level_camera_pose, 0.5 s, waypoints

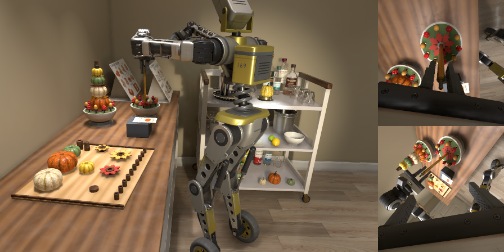R -76 125 1757, -45 65 -62, 65 71 28, 110. L -248 246 1573, 0 100 0, 90 1 -45, 23. Base. Camera 520, 1 34 94, 100 -4 0
R481531689455565438565571528110 L438561643500600500590501455023 B500500500

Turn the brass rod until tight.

L438562643500600501580500560023
